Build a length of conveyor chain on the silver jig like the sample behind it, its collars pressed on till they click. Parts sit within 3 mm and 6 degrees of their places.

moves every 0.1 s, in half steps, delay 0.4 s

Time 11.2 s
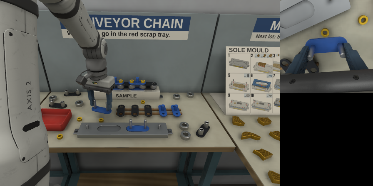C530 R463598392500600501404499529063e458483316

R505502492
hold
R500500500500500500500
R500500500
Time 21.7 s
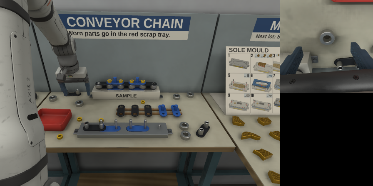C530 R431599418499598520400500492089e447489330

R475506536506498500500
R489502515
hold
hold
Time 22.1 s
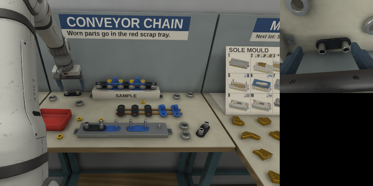C530 R419602436497596528401500490089e441498343

hold
R500510498
R500522496
R500530496
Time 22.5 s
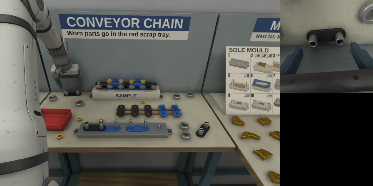C530 R416603441497595530401500489089e439501346

R500530498500500500478
R500522500
R500510500
R500502500
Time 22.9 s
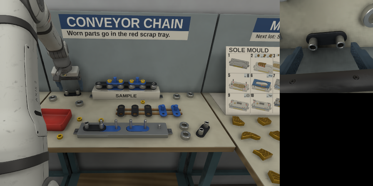C530 R416606441497595531401500489089e439501347

hold
R500500500
hold
hold
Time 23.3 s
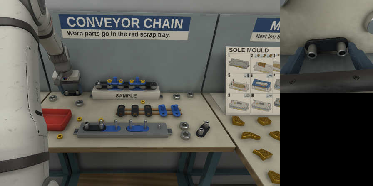C530 R416610441497595531401500489075e438503348

hold
R504476496
R511450489500502500500
R532434468
R552436449500502500500
R567448436500502500500
R573462431500502500500
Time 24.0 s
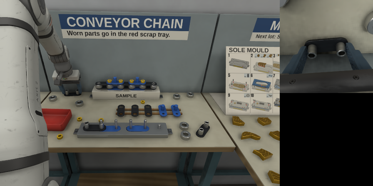C530 R416609441497595530401500489071e439502348

R575474429500502500500
R577480427
R577486427498504500500
R577490427
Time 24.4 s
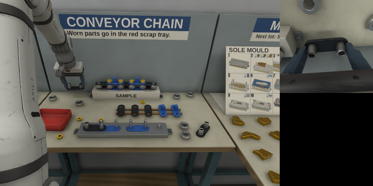C530 R426596431497595531400500490071e445492335

R577494427
R577496425500502498500
R577498425500504498500
R577500425
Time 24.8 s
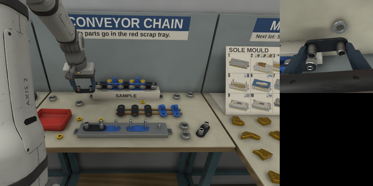C530 R443591415497595531400500492071e452484320

R579502427498502500500
R579502427
R577504427500504500500
R575506431500504498500
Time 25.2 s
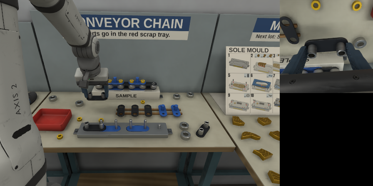C530 R460591399498595531400500494071e457480306

R562506444
R545504459
R524502478
hold
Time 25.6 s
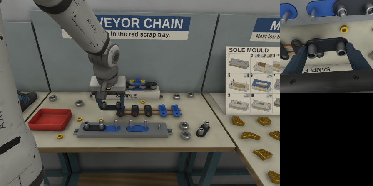C530 R477591383498595531400499496071e458478295

hold
hold
R500512502
R500526502
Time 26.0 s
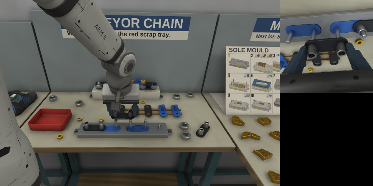C530 R487592374499595531400500496071e458478290

R500532502
R500532500
R500534500
R500532500
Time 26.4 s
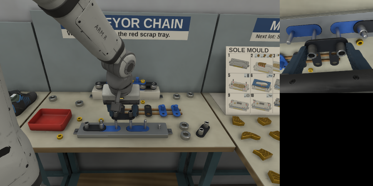C530 R487594374499595531400500497071e459478291

R500528500
R500524498
R500516498
hold
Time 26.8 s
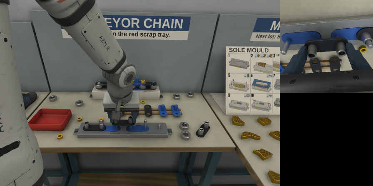C530 R487601375499595531400500497071e461478297

R500500500
hold
R500500500500500500510
hold
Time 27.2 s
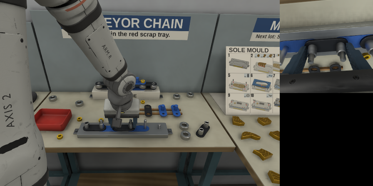C530 R487606374499595531400500496071e463479301

hold
hold
R500496500
R500476502
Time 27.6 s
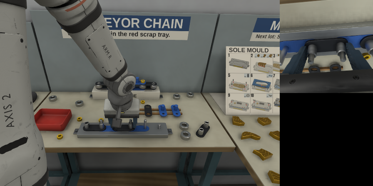C530 R487606374499595531400500496071e463479301

R504454500500498500500
R522440500496490500500
R546442501492482499500
R572466503490474499500
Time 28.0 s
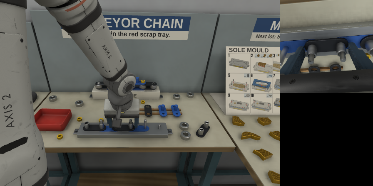C530 R487606374499595531400500497081e463479301

R590490504490470499505
R600506505488470497500
R600512503488470495508
R598516503488468495500
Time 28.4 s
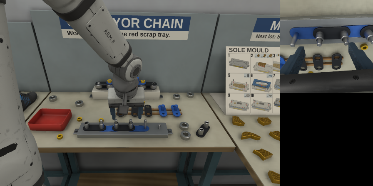C530 R490596374498596529400500491081e461478295

R600518503488468495500
R600520503490470493500
R600518503490470493500
R598518505491470491500
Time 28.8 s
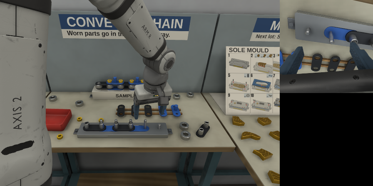C530 R512594376493598519406500467089e472481305

R600520505491470491500
R598520503493470491500
R594518504493470491500
R576514503495476492500
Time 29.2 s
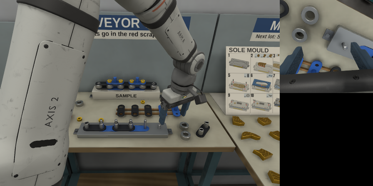C530 R534598376493599510416499445089e486487315

R554510502496484494500
R528502500498492496500
R510500501
hold
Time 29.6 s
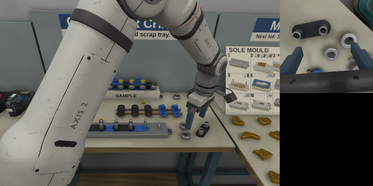C530 R553602377497600503429500430089e499496322

R498500500500500500500
R498502500
R500512502
R500522502
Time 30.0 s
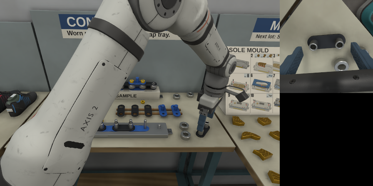C530 R563604378500600500437500422089e503499324

R500528502
R500528500500500500478
R500522500
R500512500
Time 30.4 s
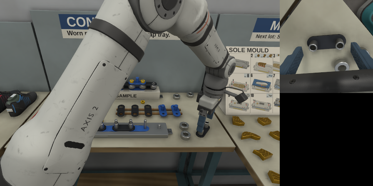C530 R563606378500600500437500422089e503499325

R500504500
hold
hold
hold
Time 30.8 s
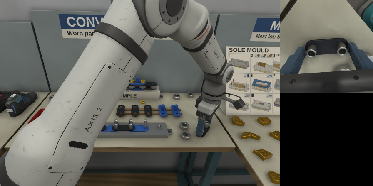C530 R563611378500600500437500422077e505501326

hold
R496474500500508500500
R488446499500520500500
R464426498500532500500
R440422498500540500500
R416438496500544500500
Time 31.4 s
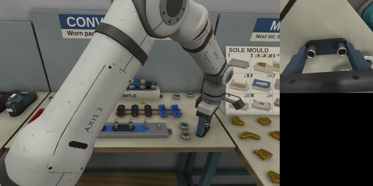C530 R563611378500600500437500423071e505502326

R402458493500546502500
R394478495500546502500
R392490495500544500500
R392498495500544500500
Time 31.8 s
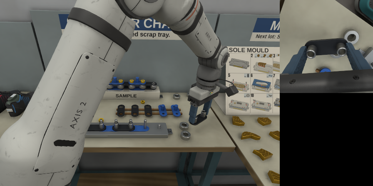C530 R554596378501600500419501441071e496494321

R396504495500544502500
R416508496500536502500
R438508498500526502500
R468504500500514502500
